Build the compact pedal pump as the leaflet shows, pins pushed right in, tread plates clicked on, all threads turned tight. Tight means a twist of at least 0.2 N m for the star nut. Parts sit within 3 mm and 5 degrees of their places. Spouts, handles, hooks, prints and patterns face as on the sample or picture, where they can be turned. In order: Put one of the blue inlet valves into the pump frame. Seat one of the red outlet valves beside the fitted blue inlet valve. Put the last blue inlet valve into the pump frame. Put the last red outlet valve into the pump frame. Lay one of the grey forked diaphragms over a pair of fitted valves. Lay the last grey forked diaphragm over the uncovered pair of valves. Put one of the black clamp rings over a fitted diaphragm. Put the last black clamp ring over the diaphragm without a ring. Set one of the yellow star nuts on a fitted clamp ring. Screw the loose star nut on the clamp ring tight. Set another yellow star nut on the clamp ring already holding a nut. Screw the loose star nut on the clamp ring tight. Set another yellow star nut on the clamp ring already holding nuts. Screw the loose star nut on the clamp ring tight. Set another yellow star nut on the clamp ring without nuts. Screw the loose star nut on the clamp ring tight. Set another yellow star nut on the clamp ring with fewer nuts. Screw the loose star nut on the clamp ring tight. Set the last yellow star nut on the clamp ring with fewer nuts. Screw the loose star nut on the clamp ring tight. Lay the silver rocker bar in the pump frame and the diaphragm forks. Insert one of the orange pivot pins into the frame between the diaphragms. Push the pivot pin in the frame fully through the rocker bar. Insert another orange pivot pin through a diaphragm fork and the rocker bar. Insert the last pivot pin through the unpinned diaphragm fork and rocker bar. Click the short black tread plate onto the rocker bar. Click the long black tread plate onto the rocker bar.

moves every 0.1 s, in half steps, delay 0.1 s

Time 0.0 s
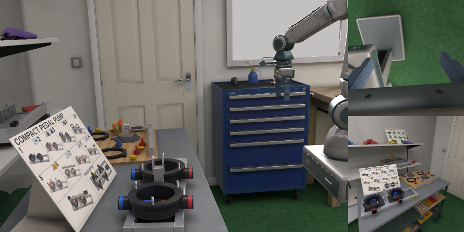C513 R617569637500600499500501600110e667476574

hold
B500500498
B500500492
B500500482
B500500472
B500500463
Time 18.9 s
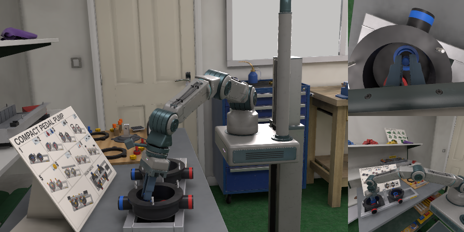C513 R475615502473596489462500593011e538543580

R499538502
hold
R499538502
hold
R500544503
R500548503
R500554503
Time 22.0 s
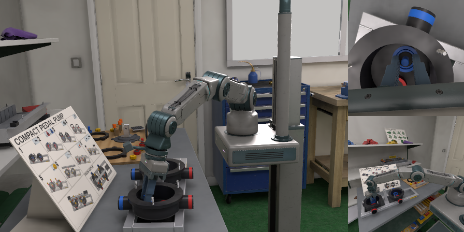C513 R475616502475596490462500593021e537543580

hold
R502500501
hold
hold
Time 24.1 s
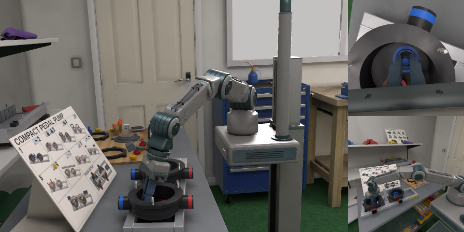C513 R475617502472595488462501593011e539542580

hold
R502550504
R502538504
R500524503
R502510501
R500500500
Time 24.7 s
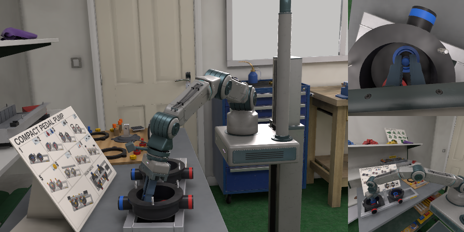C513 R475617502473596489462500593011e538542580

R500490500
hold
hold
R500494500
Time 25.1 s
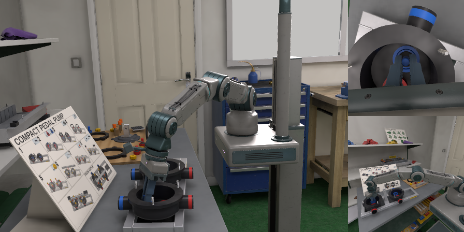C513 R475617502475596490462499593011e537544580

R500500500
hold
R500500500500500500510
hold
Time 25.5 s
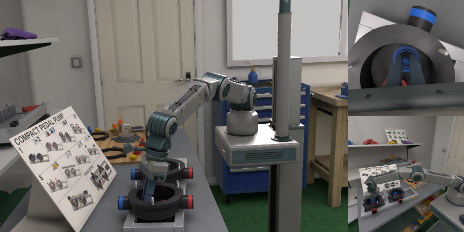C513 R475617502475596490462499593019e537544580

hold
hold
hold
hold
R502484501
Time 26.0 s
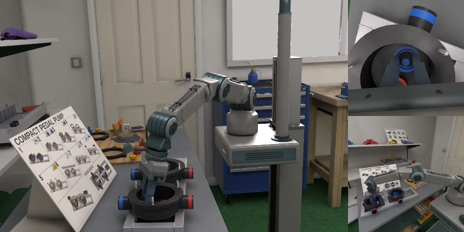C513 R475617501475596491462499593021e537544580

R502466501
R499444502
R499432504
R498414516500502500500
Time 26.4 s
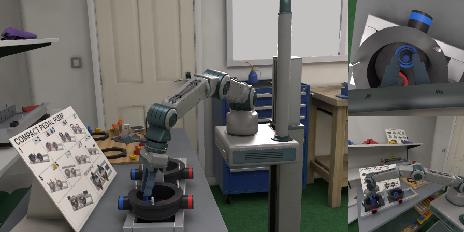C513 R475607502475596490462499593021e537540581

R497406530
R494416558501502498500
R489436580500502497500
R486460600500502497500e524396558
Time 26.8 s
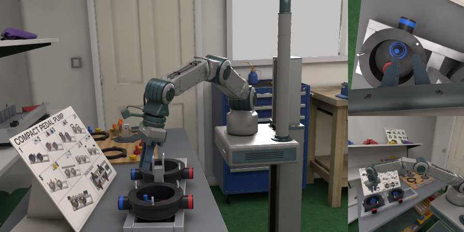C513 R474590512476597491464500593021e540523588

R488480612501502498500e522408560
R487498616502504497500e517422561
R485504615502504497503
R484510616
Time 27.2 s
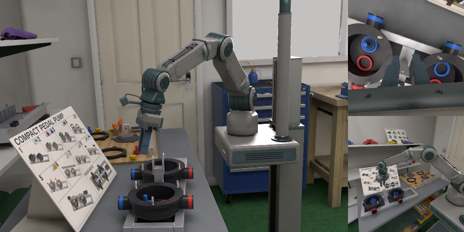C513 R471588535477597491466500594023e543506601

R485512615501502498500
R485514615501502498500
R485514615502504497500
R485516615502504497500
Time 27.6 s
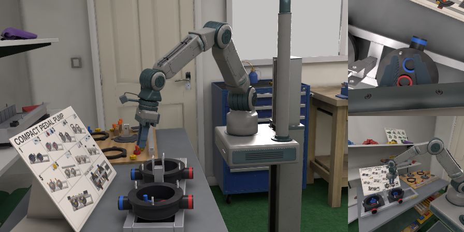C513 R468591559478597492467500594024e543496613

R485518615
R485518615501502498500
R485516615502504497500
R485518615
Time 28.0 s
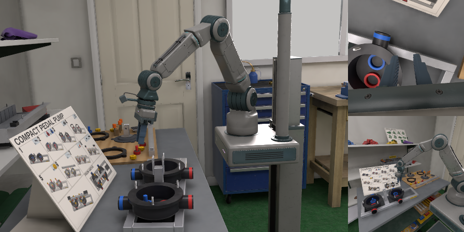C513 R465594583480598493469500595024e542491624

R485518615500504497500
R485518615500504497500
R485518615
R487520613502502497500
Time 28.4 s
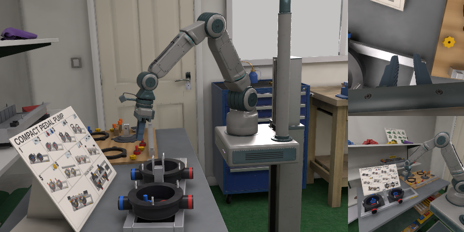C513 R463598606481598494471501596024e540488634

R485520615
R485522615501502498500
R487522613501504498500
R487522603
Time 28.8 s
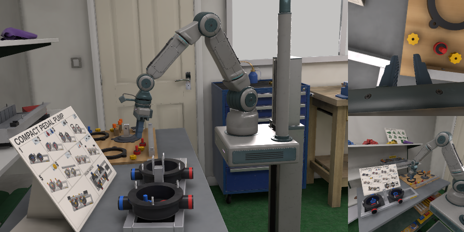C513 R460603629483598495473500596024e536487643

R488522592e478506526
R492518567
R494514544501502498500
R497510520
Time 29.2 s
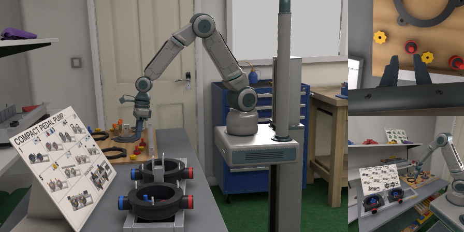C513 R458606644483598495474500597024e532488648

R500504507
hold
hold
R497512500
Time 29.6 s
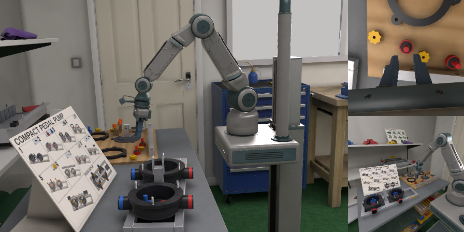C513 R458607645484599496474500597024e532488648

R496528499
R494546498
R494554498
R494550498
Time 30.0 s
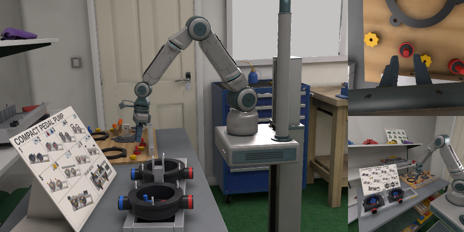C513 R457615645484599496474500597024e526492647

R494540498
R496528499
R497516500
R498508499
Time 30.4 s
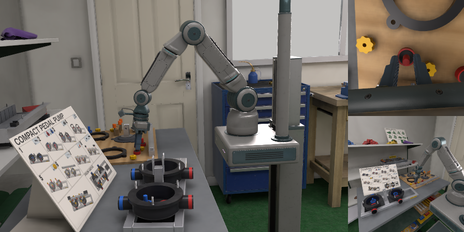C513 R456621645484599496474500597024e521495647

hold
R500500500
R499498502500498500476
hold
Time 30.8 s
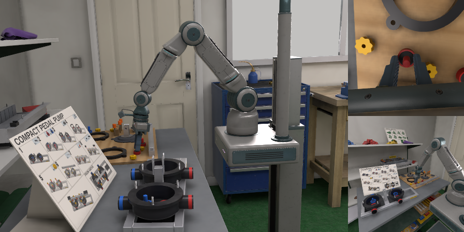C513 R456622644484599496474500597015e521495647

hold
hold
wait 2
R500484500
R501466498
